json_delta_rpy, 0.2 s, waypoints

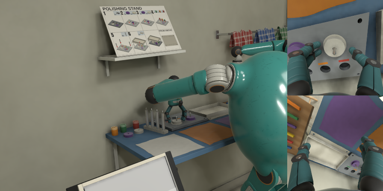R 464 -180 181, -1 0 -100, -73 68 1, 126, tips 0 -75 146, 12 74 147, -12 74 147. L 514 226 42, -1 -1 -100, 2 100 -1, 72, tips 0 45 145, 12 -44 147, -12 -44 147. Base. Camera -974 928 558, 93 -31 -21, -33 -94 -7

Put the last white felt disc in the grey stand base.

{"right": {"position": {"x": 0.0, "y": 0.1, "z": 0.1}}, "left": {"position": {"x": -0.7, "y": -0.1, "z": 21.6}, "grip": 0.58, "thumb": {"thumb_x": 0.0, "thumb_y": 0.3, "thumb_z": 0.0}, "index": {"index_x": 0.0, "index_y": -0.4, "index_z": 0.0}, "middle": {"middle_x": 0.0, "middle_y": -0.4, "middle_z": 0.0}}, "base": {"forward": -0.1, "left": -0.3, "turn_left": 0.0}}
